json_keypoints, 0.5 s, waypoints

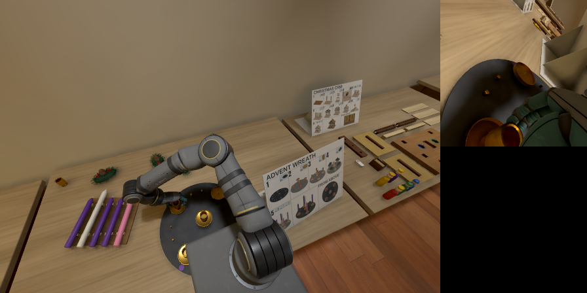R 365 192 62, 0 1 -100, -12 -99 -1, 38, tips 13 14 105, 18 64 105, 3 65 105. Base. Head -22 48. Camera 13 130 766, 62 -25 -74, -37 -93 0
{"arm": {"points": [364.7, 190.9, 181.8, 368.1, 220.8, 62.0, 361.2, 162.9, 61.6], "thumb": [12.6, 13.6, 104.7], "index": [17.5, 64.4, 104.9], "middle": [3.2, 64.6, 105.0]}, "base": [0.0, 0.0, 0.000], "head": [-0.383, 0.837]}

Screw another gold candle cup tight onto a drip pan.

{"arm": {"points": [365.1, 191.8, 182.5, 338.3, 203.2, 62.5, 391.5, 180.5, 62.4], "thumb": [12.5, 13.7, 104.7], "index": [17.5, 64.6, 104.9], "middle": [3.2, 64.6, 104.9]}, "base": [0.1, -0.1, 0.000]}
